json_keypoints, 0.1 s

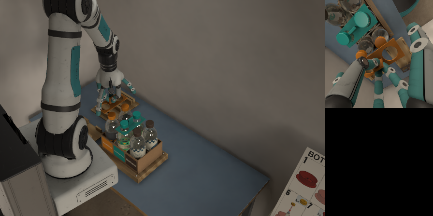R 384 283 268, 0 0 -100, -14 99 0, 4, tips 0 -10 147, 89 -29 145, 6 8 147, -7 8 147, -91 -30 145. Base. Camera -215 -757 1294, 47 57 -67, 78 -62 2
{"arm": {"points": [384.5, 282.8, 387.9, 385.9, 271.5, 267.8, 382.7, 295.1, 268.0], "thumb": [0.0, -9.6, 146.6], "index": [89.2, -29.3, 144.9], "middle": [6.0, 7.6, 147.4], "ring": [-6.6, 8.0, 146.9], "little": [-91.2, -29.5, 144.6]}, "base": [0.0, 0.0, 0.000]}

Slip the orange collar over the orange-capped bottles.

{"arm": {"points": [396.0, 260.1, 382.1, 397.0, 250.7, 262.1, 394.4, 270.5, 262.2], "thumb": [0.0, -0.3, 141.1], "index": [88.9, -29.1, 145.0], "middle": [0.4, -0.5, 141.6], "ring": [-0.7, 0.8, 141.6], "little": [-90.9, -29.4, 144.7]}}
